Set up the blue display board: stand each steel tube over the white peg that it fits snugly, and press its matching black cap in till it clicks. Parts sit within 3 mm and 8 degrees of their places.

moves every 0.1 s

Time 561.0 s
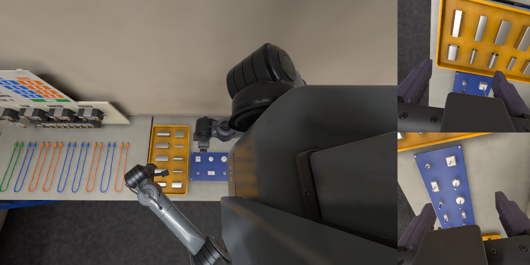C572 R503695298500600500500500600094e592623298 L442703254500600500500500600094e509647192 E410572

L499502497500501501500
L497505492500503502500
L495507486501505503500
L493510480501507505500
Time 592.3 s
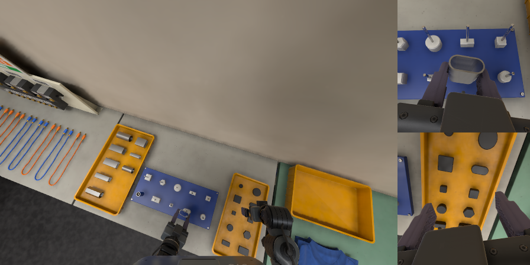C569 R560693232500600500600500500094e560621143 L480704228524571567589511457045e393634185 E500569

L510503500507490487500
L505504501505491489500
L502504501504493492500
L500502501502497496500
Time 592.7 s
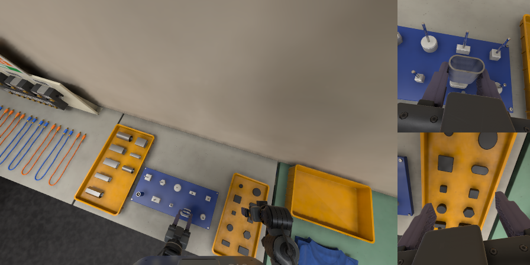C569 R560694232500600500600500500094e560621143 L482705228525562575595501468045e397636182 E500569

L500500500
L500500500500500500500
L500500500
L500501500
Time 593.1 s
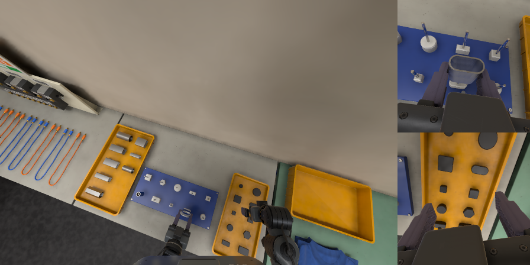C569 R560694232500600500600500500094e560621143 L482705228525562575595500468045e397636182 E500569

L499506500
L500512500501499499500
L500518500
L500520500500500500500
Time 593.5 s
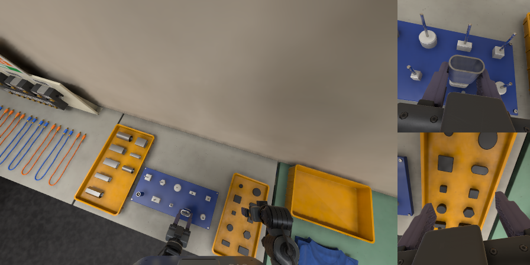C569 R560694232500600500600500500094e560621143 L482712228525561576595500469045e399637182 E500569

L500516500
L500511500
L500509500
L500508500
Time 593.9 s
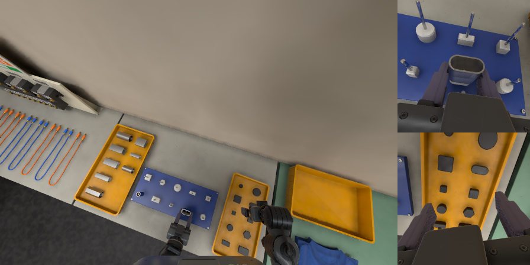C569 R560694232500600500600500500094e560621143 L482717228525561575595500469045e402638182 E500569

L500507500
L500508500
L500508501
L500508500e503503504
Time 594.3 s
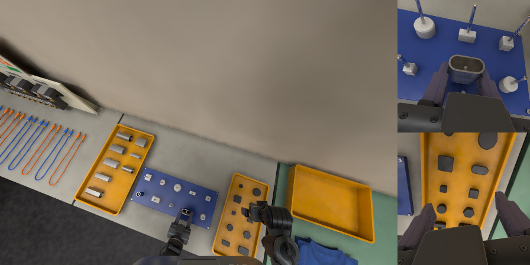C569 R560694232500600500600500500094e560621143 L482720228525561575595500469045e403639182 E500569

L500507500
L500505500
L500502500
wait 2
L500500500500500500516
hold
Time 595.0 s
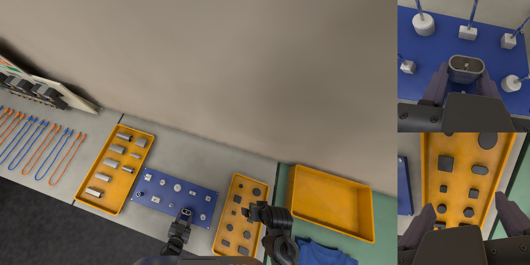C569 R560693232500600500600500500094e560621143 L482722228525561575595500469045e404640183 E500569

hold
hold
hold
hold
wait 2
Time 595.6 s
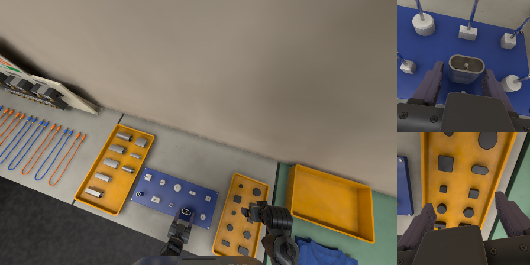C569 R560693232500600500600500500094e560621143 L482722228525561575595500469061e404640183 E500569

L500494500500501501500
L500486500499502502500
L499474500498507505500
L498466501497512509500
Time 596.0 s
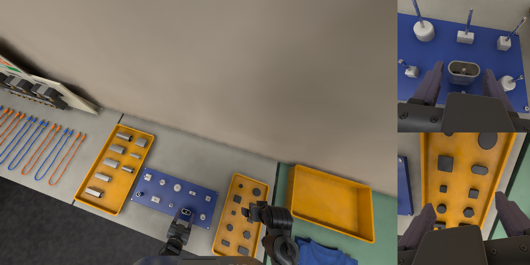C569 R560693232500600500600500500094e560621143 L482716228526563573593503464061e399638184 E500569

L494467503496514512500
L491474506496514513505
L486485509497513513500e478490518
L481495512497513513500e478489521
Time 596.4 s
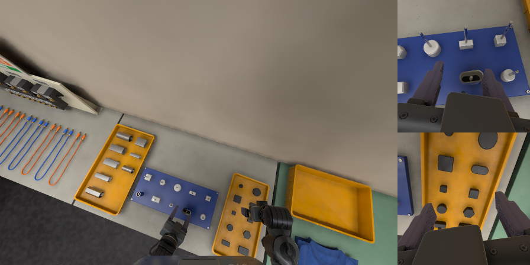C569 R560693232500600500600500500094e560621143 L478704231527573563582517445061e388633189 E500569

L476500516496513513500
L472501519496512513500
L467501521496512514500
L463502524496512515500
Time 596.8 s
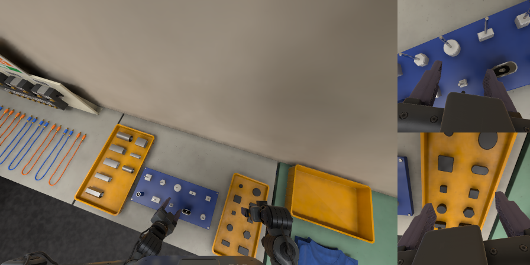C569 R560694232500600500600500500094e560621143 L466705239523581553564529429066e378626198 E500569

L459502527496512515500
L456501528495511514500
L455501529495510514500
L455501530495510515500
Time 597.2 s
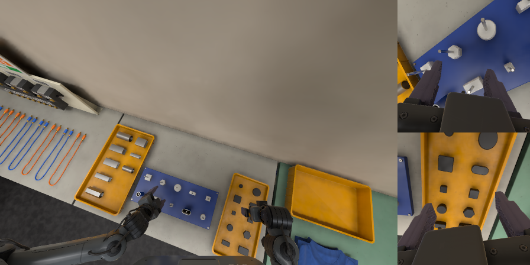C569 R560694232500600500600500500094e560621143 L447706251512589545543536417066e366613208 E500569

L456501529495511515500
L455500529495511515500
L454500529495510516500
L455501528494509516500
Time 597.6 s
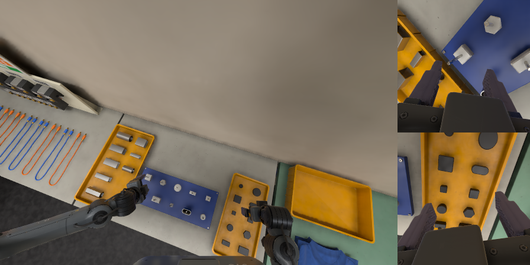C569 R560694232500600500600500500094e560621143 L426706264496593538520538410066e360602215 E500569

L457501526493509516500
L459500525493509516500
L464500522493509516500e504504517
L469500519493509516500
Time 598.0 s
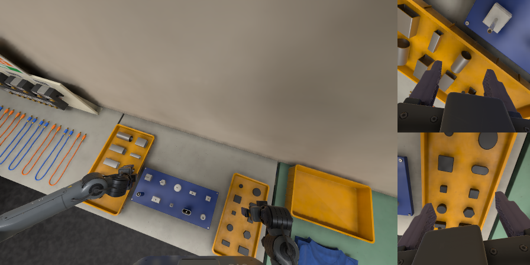C569 R560694232500600500600500500094e560621143 L410706275480593531502532405066e361601221 E500569

L473500516493508516500
L478501512493508516500
L483504509492508516500
L487508507492508516500
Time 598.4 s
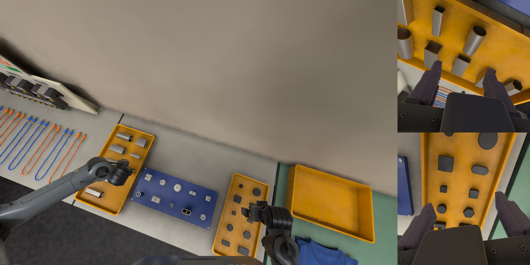C569 R560694232500600500600500500094e560621143 L397706282459588525481518404066e366607228 E500569

L491516504492508516500
L495522500492507516500
L499519499494505512500
L500513499496503507500
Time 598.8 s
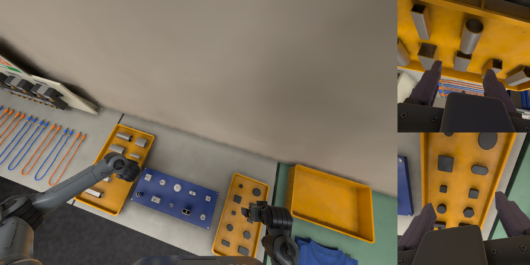C569 R560694232500600500600500500094e560621143 L394712283445581521470504405066e375617234 E500569

L499507499
hold
hold
hold
hold
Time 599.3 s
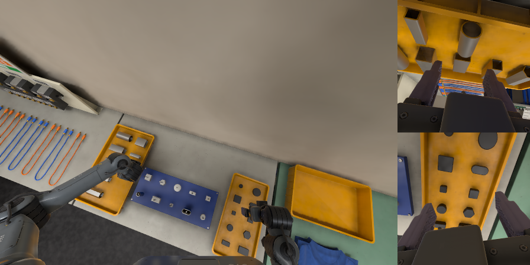C569 R560694232500600500600500500094e560621143 L394715283442579520468500405066e376619234 E500569

L501510500499500500480
L501520500
L501524501
L500525500
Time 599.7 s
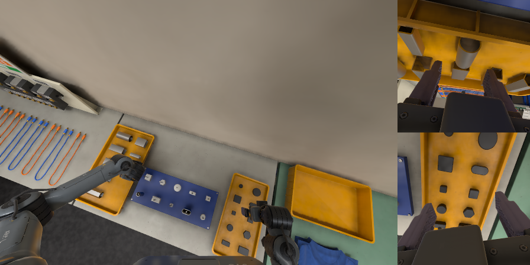C569 R560694232500600500600500500094e560621143 L394720283441579519468499405066e378619237 E500569

L500520500
L501513500
L501506500
hold
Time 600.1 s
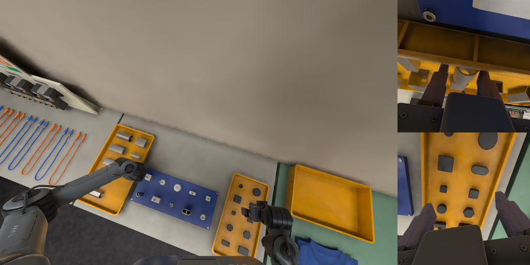C569 R560694232500600500600500500094e560621143 L395728283441579519468499405046e381620240 E500569

hold
L500500500500500500460
L500500500500500500460
L500500500500500500460
L500500500500500500460
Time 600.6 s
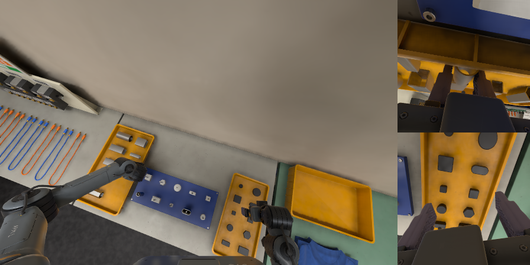C569 R560694232500600500600500500094e560621143 L394728283442579519468499405031e381620240 E500569

L500500500500500500469
hold
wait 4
L500493500
L500485500501500499500
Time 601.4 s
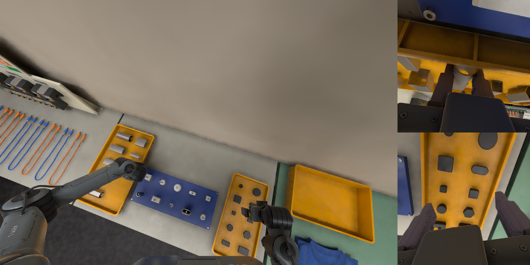C569 R560694232500600500600500500094e560621143 L395727283442579519468499405031e380620239 E500569

L501474500504499494500
L503465500506497488500
L506459498508496485500
L511458496508496485500e472467484
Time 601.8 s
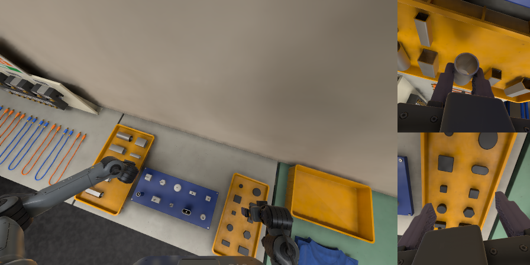C569 R560694232500600500600500500094e560621143 L396713283454585525472513405031e369610233 E500569

L518461492508496484500
L522467491507495484500
L526479486506495484500
L532490484507495483500
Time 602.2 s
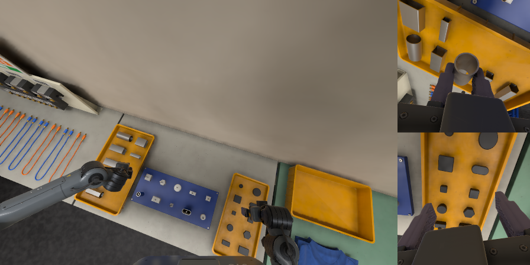C569 R560694232500600500600500500094e560621143 L405699278473591532484528405031e360598226 E500569

L537496480507495483500
L541499477506494483500
L545500475505494483500
L547500473505494483500
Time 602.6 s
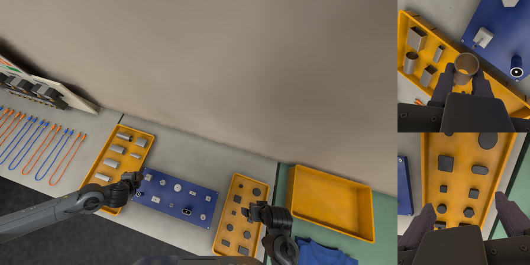C569 R560694232500600500600500500094e560621143 L423697268493592538501539408031e358596219 E500569

L548500472505493483500
L548500472504493483500
L547500473504493484500
L547499472504492484500
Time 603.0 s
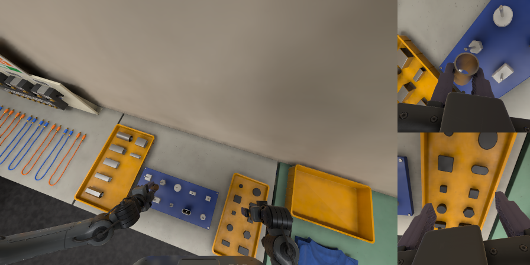C569 R560694232500600500600500500094e560621143 L444697256512589544521541411031e362605214 E500569

L547499472503491484500e521536487
L546499472503491484500e525536486
L546499473503490484500
L546499472502490485500
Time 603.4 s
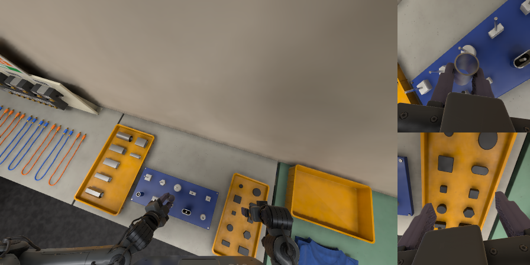C569 R560693232500600500600500500094e560621143 L465697244527582551544537418031e372621207 E500569

L546499472501489486500
L545499473501489486500
L543499474501488486500
L539498476501488487500e536520477
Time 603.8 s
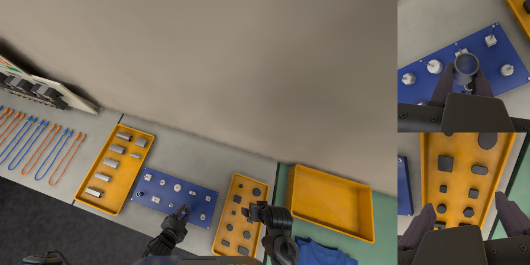C569 R560693232500600500600500500094e560621143 L485696232534574558564526428031e388634195 E500569

L534498479501487487500
L530499483501486487500e531511472
L525502485500486489500e529506467
L519507488500486490500e528501466
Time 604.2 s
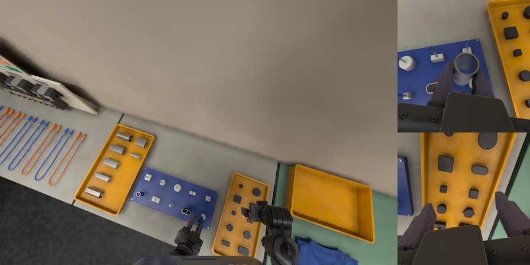C569 R560694232500600500600500500094e560621143 L499696224535567566582513444031e402639183 E500569

L513515492500485490500e527500470
L509520494500485491500e527501478
L505517497501487493500
L501512499501490495500
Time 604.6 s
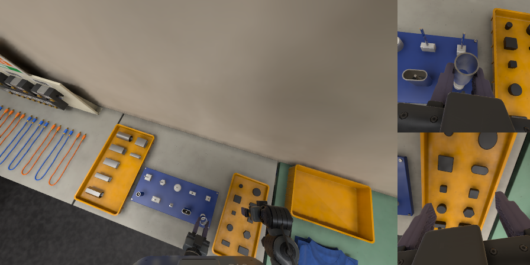C569 R560694232500600500600500500094e560621143 L503703221528562573593502463031e414639173 E500569

L499507500500495498500
hold
hold
L500500500500500500500
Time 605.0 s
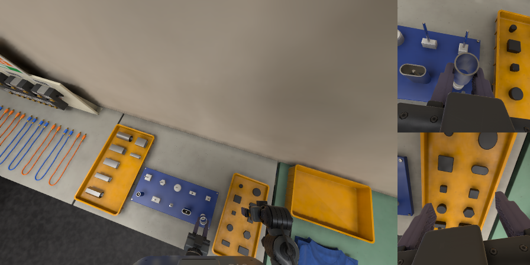C569 R560694232500600500600500500094e560621143 L503705221525562575595500468031e416640172 E500569

L500501500
L500506501500499500500
L501512501
L501518501
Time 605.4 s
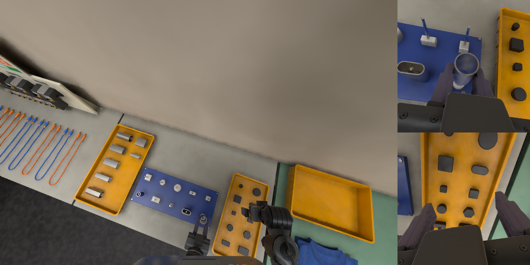C569 R560694232500600500600500500094e560621143 L503709221525562575595500469031e418640172 E500569

L500520500
L500516500
L500511499
L500509500
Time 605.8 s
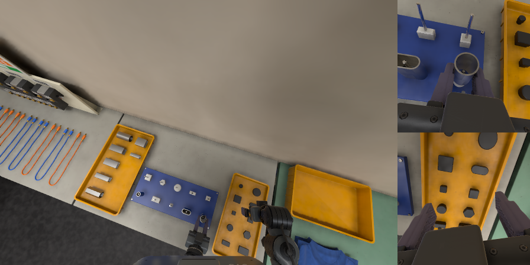C569 R560694232500600500600500500094e560621143 L503716221525562575595500468031e420641173 E500569

L500508500
L500508500
L500508500
L500508500
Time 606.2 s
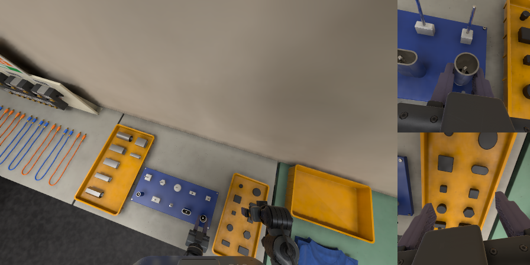C569 R560694232500600500600500500094e560621143 L503720221525562575595500469031e422641173 E500569

L500508500
L500506500
L500504500
L500502500
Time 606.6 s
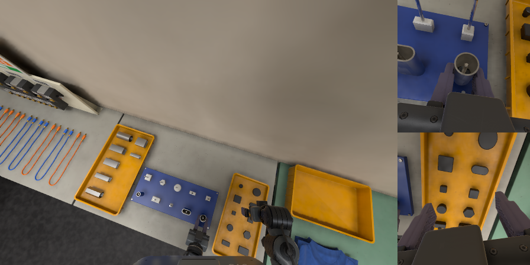C569 R560694232500600500600500500094e560621143 L503722221525562575595500468031e423642173 E500569

L500501500
hold
hold
L500500500500500500516
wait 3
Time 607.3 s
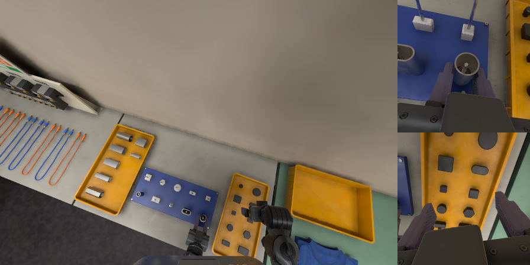C569 R560694232500600500600500500094e560621143 L503722221525562575595500469033e423642173 E500569

hold
hold
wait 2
L500494500e496501503
L500485500499501502500
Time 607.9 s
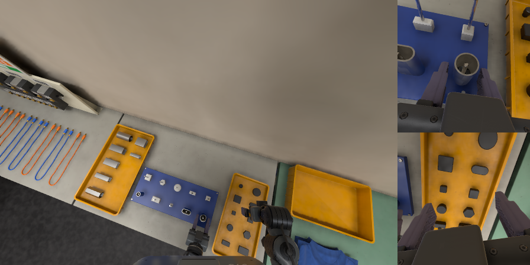C569 R560694232500600500600500500094e560621143 L503721221525562575595500468047e422642174 E500569

L498474501497505506500
L496466501494509511500
L491463506494511513500
L487465511494511513519
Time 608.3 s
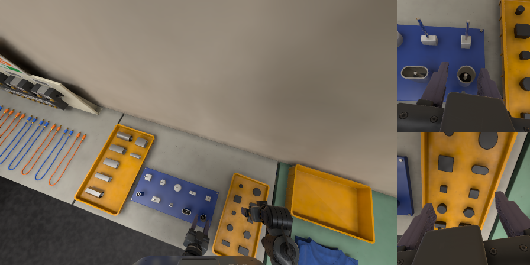C569 R560694232500600500600500500094e560621143 L501707222524570567590510457047e414640174 E500569

L480474516494510514500
L474485521494510514500e484494500
L468495527493511514500e482493500
L463501530493511514500
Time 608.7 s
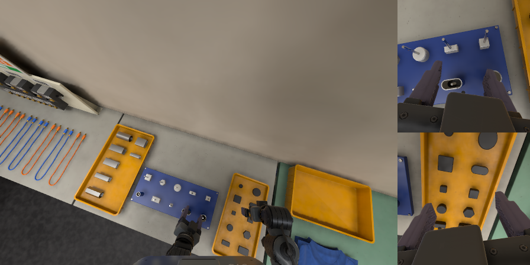C569 R560694232500600500600500500094e560621143 L490700231518581555578523441066e406638175 E500569

L461502532494510513500
L460501534494510513500
L459501533494511514500
L459501533493511514500
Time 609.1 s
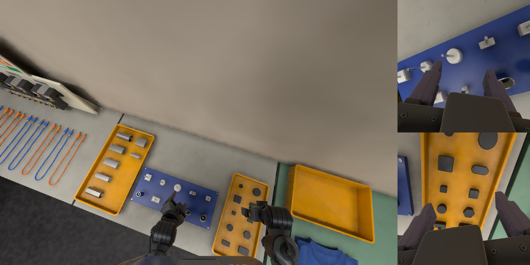C569 R560694232500600500600500500094e560621143 L472700246508589545561531427066e396636185 E500569

L459501534493510513500e476493530
L459501535493510513500e476490524
L459501534494510513500
L459501533494511513500
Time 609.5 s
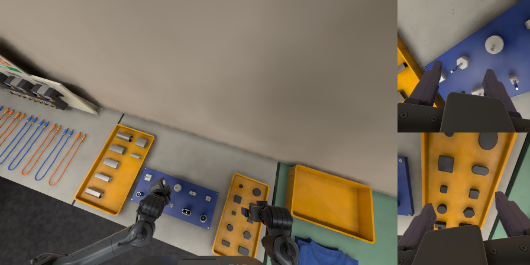C569 R560693232500600500600500500094e560621143 L454701261496594535541534415066e387633194 E500569

L459500532493511514500
L458500533493510514500
L457500535493510513500
L458500533493511513500
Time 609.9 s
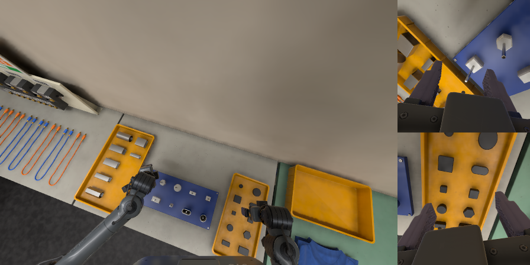C569 R560694232500600500600500500094e560621143 L435701276481595526520530407066e393636189 E500569

L458499534494511514500
L458499536494510514500
L459500534494510514500
L463502530494511513500
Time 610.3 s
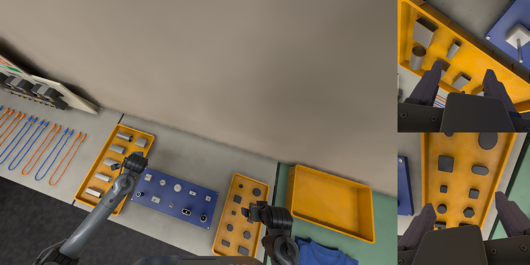C569 R560694232500600500600500500094e560621143 L417701291465591521498522402066e393638200 E500569

L468509526494511513500
L474517522494511514500
L480524517493511514500
L485527511493510513500
